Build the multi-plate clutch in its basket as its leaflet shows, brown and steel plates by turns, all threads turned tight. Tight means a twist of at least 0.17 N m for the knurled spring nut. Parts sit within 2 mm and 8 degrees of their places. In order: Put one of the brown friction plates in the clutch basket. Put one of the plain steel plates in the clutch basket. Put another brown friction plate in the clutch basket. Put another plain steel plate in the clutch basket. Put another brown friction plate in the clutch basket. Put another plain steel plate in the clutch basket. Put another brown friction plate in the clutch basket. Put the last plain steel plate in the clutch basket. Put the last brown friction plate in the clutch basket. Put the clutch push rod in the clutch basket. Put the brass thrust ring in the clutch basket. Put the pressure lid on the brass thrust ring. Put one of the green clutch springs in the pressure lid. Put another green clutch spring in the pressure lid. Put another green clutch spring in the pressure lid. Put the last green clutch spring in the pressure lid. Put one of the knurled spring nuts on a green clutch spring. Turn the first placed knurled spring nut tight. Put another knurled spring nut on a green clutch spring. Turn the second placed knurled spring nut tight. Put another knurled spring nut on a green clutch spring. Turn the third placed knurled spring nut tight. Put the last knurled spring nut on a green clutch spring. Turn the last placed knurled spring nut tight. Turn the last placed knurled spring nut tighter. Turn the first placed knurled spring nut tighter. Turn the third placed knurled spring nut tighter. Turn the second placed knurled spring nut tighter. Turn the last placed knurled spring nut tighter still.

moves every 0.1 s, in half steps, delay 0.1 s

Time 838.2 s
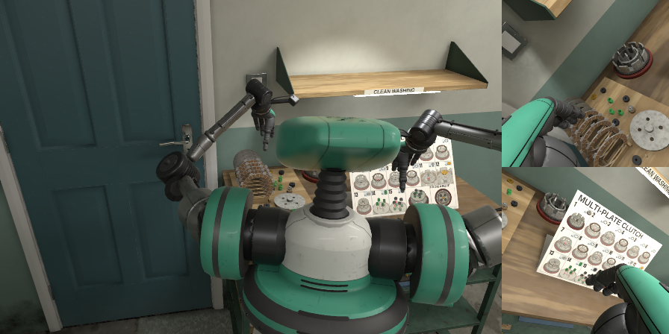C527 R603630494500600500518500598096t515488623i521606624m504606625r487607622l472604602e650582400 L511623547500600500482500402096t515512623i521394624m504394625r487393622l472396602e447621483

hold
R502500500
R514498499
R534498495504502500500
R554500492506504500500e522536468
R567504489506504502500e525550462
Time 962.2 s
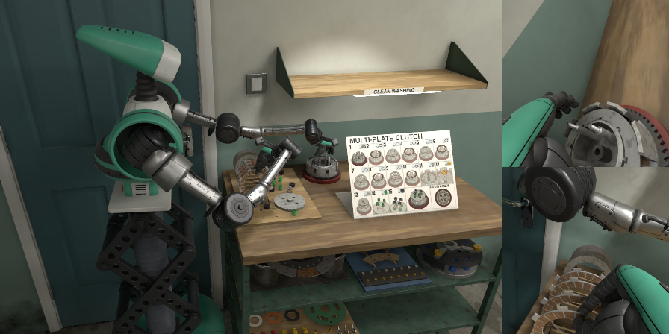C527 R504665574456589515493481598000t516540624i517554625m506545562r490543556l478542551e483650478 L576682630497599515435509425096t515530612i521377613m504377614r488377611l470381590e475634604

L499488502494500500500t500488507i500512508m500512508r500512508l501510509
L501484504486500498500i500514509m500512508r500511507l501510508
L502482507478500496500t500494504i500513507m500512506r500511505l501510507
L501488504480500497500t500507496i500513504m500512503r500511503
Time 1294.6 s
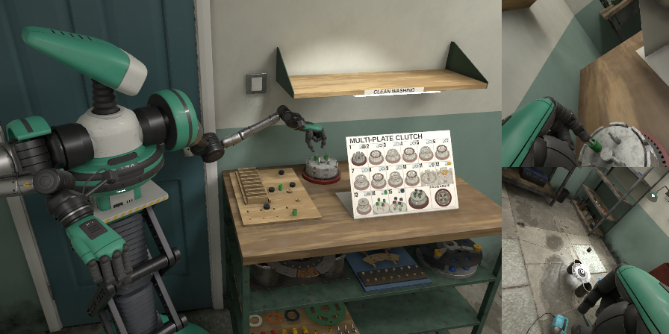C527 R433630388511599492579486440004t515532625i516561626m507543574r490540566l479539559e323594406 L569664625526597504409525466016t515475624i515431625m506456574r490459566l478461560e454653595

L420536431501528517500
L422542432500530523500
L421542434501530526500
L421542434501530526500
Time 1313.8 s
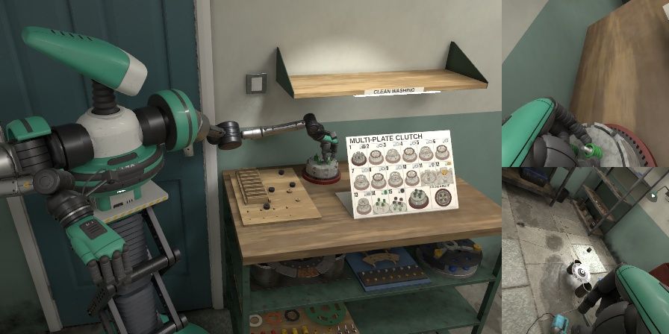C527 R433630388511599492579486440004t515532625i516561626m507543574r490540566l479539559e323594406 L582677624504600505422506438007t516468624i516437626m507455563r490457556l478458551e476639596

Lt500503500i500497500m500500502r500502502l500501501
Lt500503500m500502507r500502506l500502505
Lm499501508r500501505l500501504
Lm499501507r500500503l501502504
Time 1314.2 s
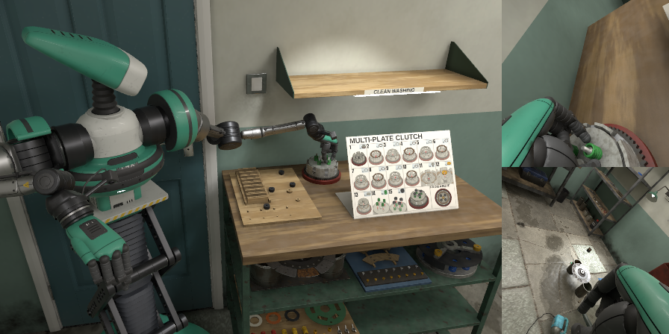C527 R433630388511599492579486440004t515532625i516561626m507543574r490540566l479539559e323594406 L582677624504600505422506438012t515472624i516434626m507457567r490460560l478460554e476639596

Li499500500m500500505r500499504l501501504
Lm500500502l501501504
Lt500501501m500499502r500500502
Lr500500502
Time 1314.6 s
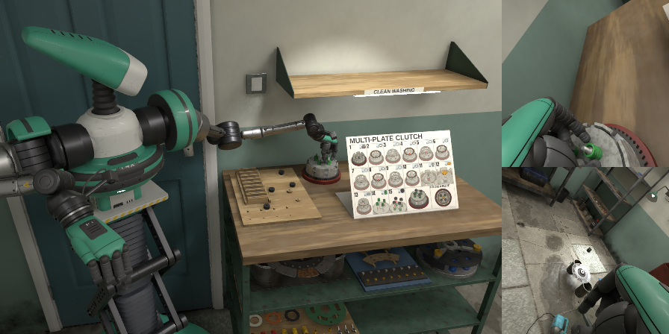C527 R433630388511599492579486440004t515532625i516561626m507543574r490540566l479539559e323594406 L582677624504600505422506438013t515473624i515433626m506457573r490459564l479461559e476639596

L500496500t500503501i500497500r500501501
L500486500t500505500i500495500r500501501
L498472499
L491454499500502496500r500500501
L477444500502504489500
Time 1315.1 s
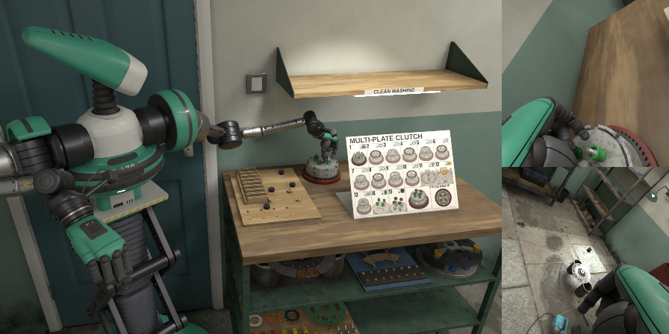C527 R433630388511599492579486440004t515532625i516561626m507543574r490540566l479539559e323594406 L581674623505600505421507438020t515478625i515428626m506456574r490460566l479461559e476638596

L445452502502510473500
L412466503502514462500e369570512
L388488508502512466500e354568503
L384510510500506481500
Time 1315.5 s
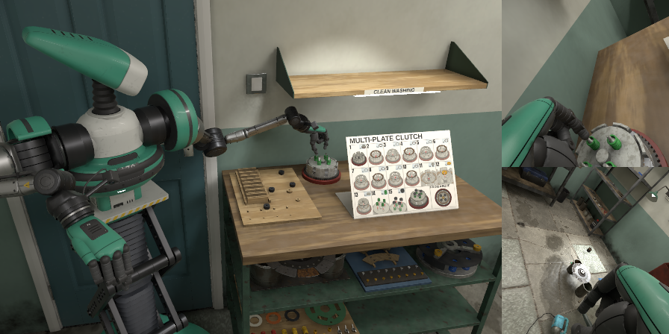C527 R433630388511599492579486440004t515532625i516561626m507543574r490540566l479539559e323594406 L569665624525597505420524444021t515478624i515428626m506456574r490460566l479461559e460647599

L390540509496498507500
L398560506493494526500
L403568507493490535500
L406566509493490535500
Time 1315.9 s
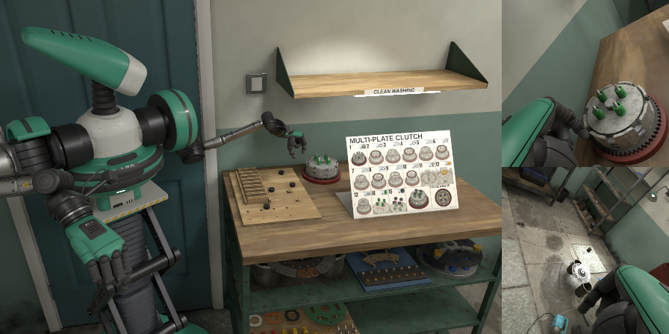C527 R432630388511599492579486440004t515532625i516561626m507543574r490540566l479539559e323594406 L546673626519598504420517443021t515478624i515428626m506456574r490460566l479461559e438654597

L426550507494492529500
L450534505495496520500
L476518502497498512500
hold
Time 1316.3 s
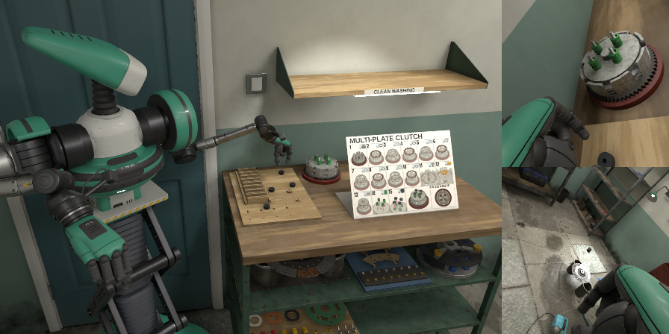C527 R432630388511599492579486440004t515532625i516561626m507543574r490540566l479539559e323594406 L532682627501600501421501438021t515478624i515428626m506456574r490460566l479461559e430654597

hold
hold
L500514500
L501528498498500499500
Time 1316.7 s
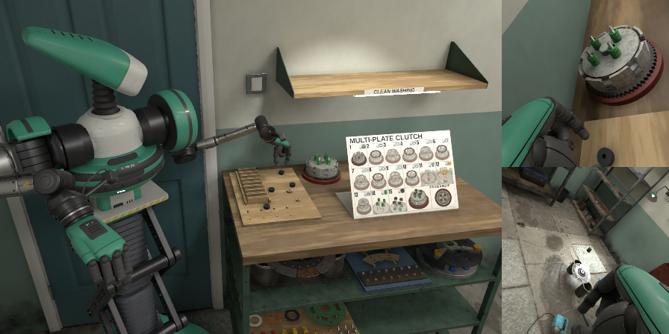C527 R433630388511599492579486440004t515532625i516561626m507543574r490540566l479539559e323594406 L532683627500600501421500438021t515478624i515428626m506456574r490460566l479461559e430654597

L501540498e494506494
L501540498
L500532500
L500518500
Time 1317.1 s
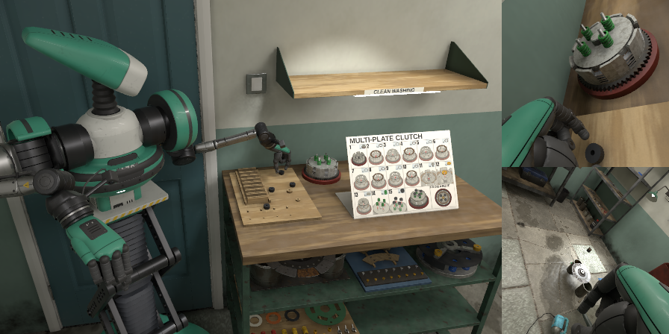C527 R433630388511599492579486440004t515532625i516561626m507543574r490540566l479539559e323595406 L532690626500600500421500438021t515478624i515428626m506456574r490460566l479461559e429655596

L500508500
hold
hold
L498500499t500496500i500504500
Lt500494500i500506500
